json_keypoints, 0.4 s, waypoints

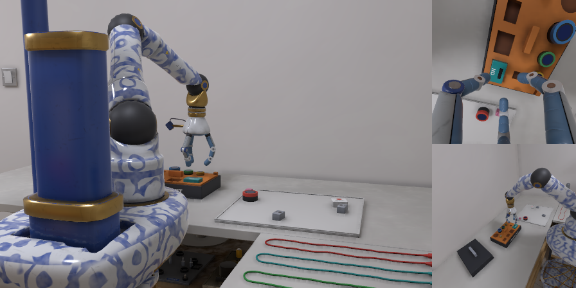R 536 36 115, -2 3 -100, 96 -28 -3, 55, tips 0 -36 147, 31 17 147, -31 17 147. Base. Camera -862 -522 401, 93 32 -15, 33 -94 -1
{"arm": {"points": [538.2, 32.1, 235.3, 500.0, 46.5, 116.3, 572.2, 25.6, 114.4], "thumb": [0.0, -35.7, 147.1], "index": [31.0, 17.5, 146.9], "middle": [-31.0, 17.4, 146.6]}, "base": [0.0, 0.0, 0.000]}

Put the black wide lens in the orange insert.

{"arm": {"points": [509.6, -112.4, 212.2, 470.9, -102.8, 92.9, 544.5, -117.9, 91.5], "thumb": [0.0, -35.8, 147.1], "index": [31.2, 17.5, 146.8], "middle": [-31.1, 17.3, 146.5]}, "base": [0.2, -0.2, 0.000]}
